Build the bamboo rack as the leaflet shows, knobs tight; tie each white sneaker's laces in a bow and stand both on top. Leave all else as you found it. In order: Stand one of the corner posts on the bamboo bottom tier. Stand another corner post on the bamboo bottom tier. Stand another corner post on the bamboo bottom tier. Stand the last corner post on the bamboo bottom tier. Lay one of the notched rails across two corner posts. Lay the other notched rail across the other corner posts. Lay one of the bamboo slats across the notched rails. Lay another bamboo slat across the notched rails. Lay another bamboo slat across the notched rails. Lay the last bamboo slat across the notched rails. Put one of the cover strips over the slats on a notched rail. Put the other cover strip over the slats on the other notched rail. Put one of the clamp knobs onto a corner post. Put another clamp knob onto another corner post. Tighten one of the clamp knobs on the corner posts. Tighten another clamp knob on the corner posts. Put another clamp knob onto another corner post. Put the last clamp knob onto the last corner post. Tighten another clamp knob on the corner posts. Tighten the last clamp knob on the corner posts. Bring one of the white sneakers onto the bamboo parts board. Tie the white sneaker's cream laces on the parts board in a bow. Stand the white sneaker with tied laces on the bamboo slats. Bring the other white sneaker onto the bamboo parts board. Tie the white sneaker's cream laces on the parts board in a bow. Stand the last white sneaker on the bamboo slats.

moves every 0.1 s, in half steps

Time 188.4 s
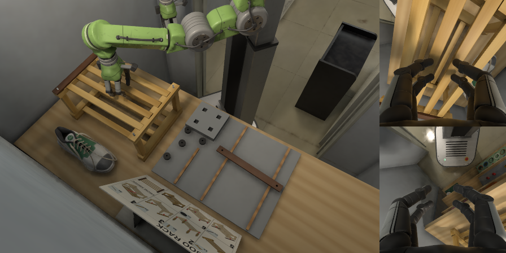C561 R465721505500600500534500406042t518471647i518529647m482529647r482472647e525675549 L425703406500600500484500401036t518526646i518474647m482474646r482526647e498656425

L574492421499562498500e543502487
L572492422499562498500e536510486
L572492422499560498500e529510487
L571492420499560498500e527508486
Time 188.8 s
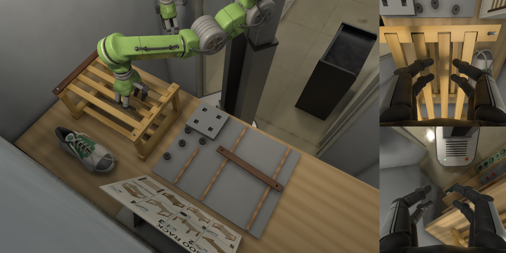C561 R465721505500600500534500406042t518471647i518529647m482529647r482472647e525676549 L441701388499600501439500421036t518526646i518474647m482474646r482526647e506657423

Re501494502 L571494420498562496500e522508486
L571494420498560496500e519502485
L572494422499560498500e519500484
L572494434499554498500e519500488
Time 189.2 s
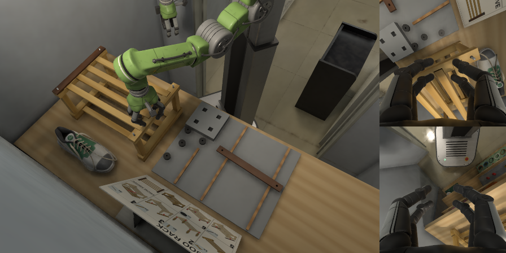C561 R465721504500600500534500406042t518471647i518529647m482529647r482472647e525675549 L456700371499600500411500454036t518526646i518474647m482474646r482526647e511658420

L569494451499546498500e520502494
L551494472499532498500e515502499
L526498489499516498500
hold
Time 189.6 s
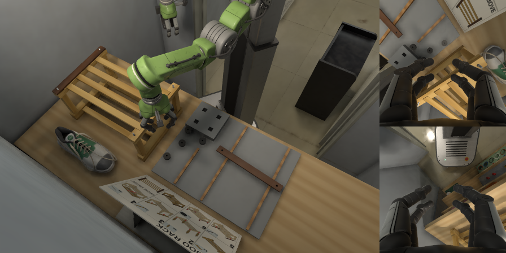C561 R465721504500600500534500406042t518471647i518529647m482529647r482472647e525675549 L464699365500600500404500472036t518526646i518474647m482474646r482526647e514659419

hold
hold
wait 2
L500498500
hold
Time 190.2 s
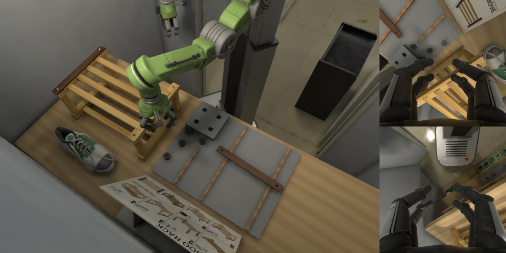C561 R465721504500600500534500406042t518471647i518529647m482529647r482472647e525675549 L464699365500600500404500472036t518526646i518474647m482474646r482526647e514658419

hold
L499500503
hold
hold
B500501506
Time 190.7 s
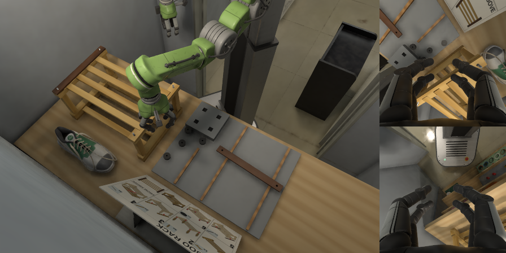C561 R465721504500600500534500406042t518471647i518529647m482529647r482472647e525675549 L463699365500600500404500472036t518526646i518474647m482474646r482526647e514658419

B501503518
B501506532
B501508545
B501510556
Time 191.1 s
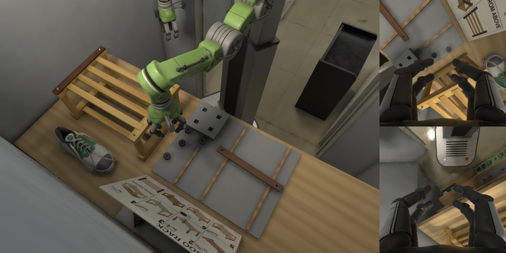C561 R464721497500600500542500409042t518471647i518529647m482529647r482472647e521675546 L474699359501600500407500464036t518526646i518474647m482474646r482526647e520658416

B502512565
B502513572
B502513575
B502514577
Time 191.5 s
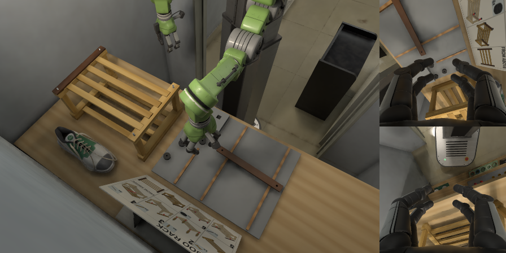C561 R464721478500600500559500419042t518471647i518529647m482529647r482472647e510675538 L503699344500600500416500446036t518526646i518474647m482474646r482526647e536658410

B502514577
B502513574
B502512569
B502511561
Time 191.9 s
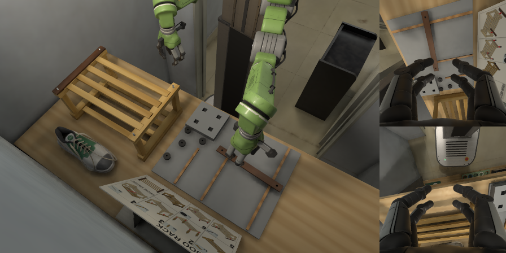C561 R469721458500600500575500434042t518471647i518529647m482529647r482472647e501675527 L536699336500600500430500429036t518526646i518474647m482474646r482526647e554658407

B501509550
B501507538
B501505526
B500502513
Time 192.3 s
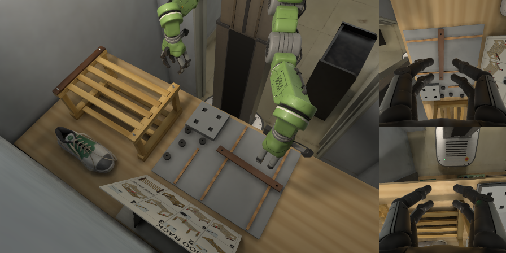C561 R474721448500600500583500444042t518471647i518529647m482529647r482472647e497675520 L555699335500600500439500421036t518526646i518474647m482474646r482526647e564658408

hold
hold
hold
hold
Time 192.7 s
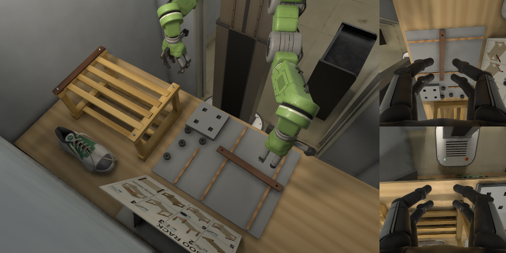C561 R474721448500600500583500444042t518471647i518529647m482529647r482472647e497675520 L555699335500600500439500421036t518526646i518474647m482474646r482526647e564658408

hold
L502524499
L503550501
L501576502
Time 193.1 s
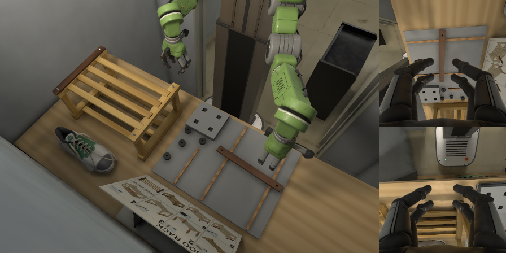C561 R474721448500600500583500444042t518471647i518529647m482529647r482472647e497675520 L555704335500600500439501421036t518526646i518474647m482474646r482526647e564662408

L501592502
L502602504498498501500
L503600505
L503584505r500501500
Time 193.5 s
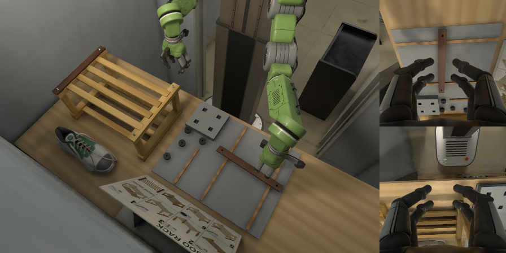C561 R474721448500600500583500444042t518471647i518529647m482529647r482472647e497675520 L556724335500600501440501420036t518526646i518474647m482474646r482526647e565672411

L503564505
L502534504
hold
L499500503
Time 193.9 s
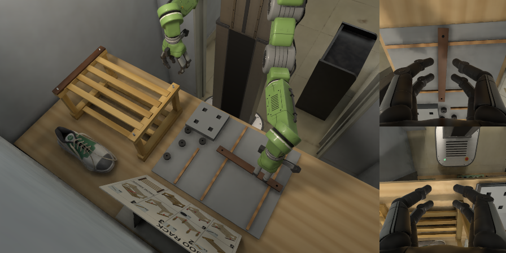C561 R474721448500600500583500444042t518471647i518529647m482529647r482472647e497675520 L556733336500600500440500420036t518526646i518474647m482474646r482526647e565676412

L499500503
hold
hold
L501522502
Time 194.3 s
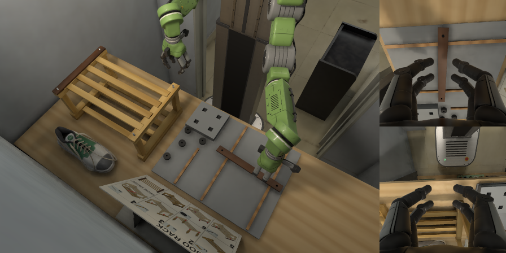C561 R474721448500600500583500444042t518471647i518529647m482529647r482472647e497675520 L556733336500600500440500420036t518526646i518474647m482474646r482526647e565676412

L503546501
L502560499
L500560500
L500554500
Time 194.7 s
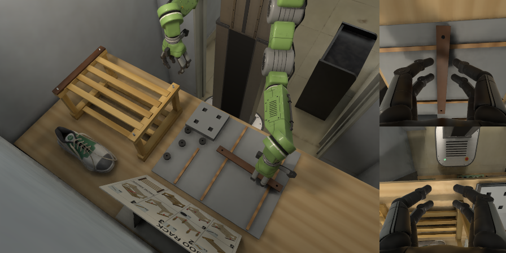C561 R474721448500600500583500444042t518471647i518529647m482529647r482472647e497675520 L556744336500600500440500420036t518526646i518474647m482474646r482526647e565679412

L501542502
L501524502
hold
hold
